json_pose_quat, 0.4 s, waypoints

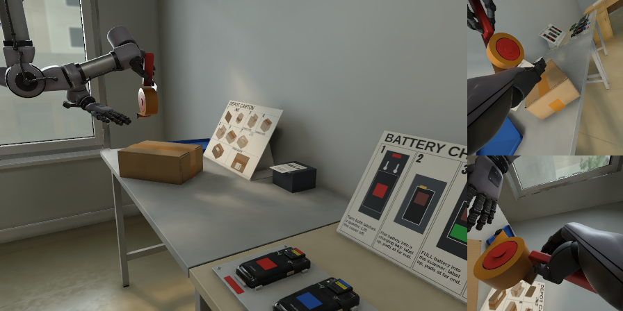R 458 -34 380, 67 12 -73, 7 97 23, 16, tips 18 27 124, 22 59 125, 5 58 124, -11 49 116, -26 35 100. L 314 92 157, 17 -22 -96, -58 77 -27, 29, tips 56 -104 75, 30 -142 99, 5 -153 102, -20 -145 97, -44 -123 85. Base. Camera 5 -1326 434, 53 80 -26, 83 -55 1
{"right": {"position": [0.458, -0.034, 0.380], "rotation": [0.353, 0.074, 0.928, 0.095], "gripper": 0.016, "thumb": [0.018, 0.027, 0.124], "index": [0.022, 0.059, 0.125], "middle": [0.005, 0.058, 0.124], "ring": [-0.011, 0.049, 0.116], "little": [-0.026, 0.035, 0.100]}, "left": {"position": [0.314, 0.092, 0.157], "rotation": [0.045, -0.315, 0.939, -0.130], "gripper": 0.029, "thumb": [0.056, -0.104, 0.075], "index": [0.030, -0.142, 0.099], "middle": [0.005, -0.153, 0.102], "ring": [-0.020, -0.145, 0.097], "little": [-0.044, -0.123, 0.085]}, "base": [0.000, 0.000, 0.000]}

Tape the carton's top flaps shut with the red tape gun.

{"right": {"position": [0.459, -0.033, 0.381], "rotation": [0.354, 0.074, 0.928, 0.093], "gripper": 0.001, "thumb": [0.019, 0.062, 0.110], "index": [0.020, 0.041, 0.118], "middle": [0.005, 0.054, 0.122], "ring": [-0.011, 0.047, 0.115], "little": [-0.025, 0.031, 0.096]}, "left": {"position": [0.315, 0.092, 0.158], "rotation": [0.045, -0.315, 0.939, -0.131], "gripper": 0.030, "index": [0.030, -0.145, 0.096], "ring": [-0.020, -0.144, 0.097]}, "base": [0.027, 0.121, -0.259]}
